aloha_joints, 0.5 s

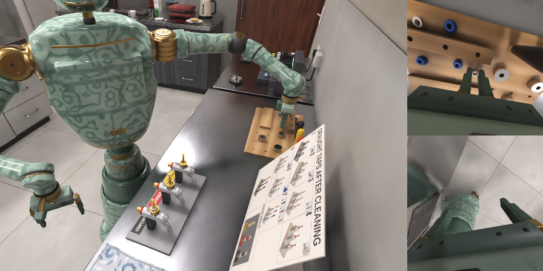R joints 18 47 -45 116 77 -109 84, 327 -249 822, 0 0 -100, 0 -100 0, 110. L joints 86 88 -108 63 125 -79 42, 311 701 938, 0 0 -100, 73 -68 0, 15. Torso joints 390. Base. Camera 959 -31 1561, -71 35 -61, 43 90 2
[1.499, 1.529, -1.878, 1.092, 2.175, -1.374, 0.727, 0.13, 0.322, 0.814, -0.783, 2.028, 1.348, -1.911, 1.473, 1.00, 0.390, 0.000, 0.000, 0.000]

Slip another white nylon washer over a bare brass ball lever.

[1.532, 1.561, -1.843, 1.160, 2.143, -1.438, 0.800, 0.10, 0.321, 0.815, -0.783, 2.029, 1.347, -1.910, 1.473, 1.00, 0.390, 0.000, 0.000, -0.001]
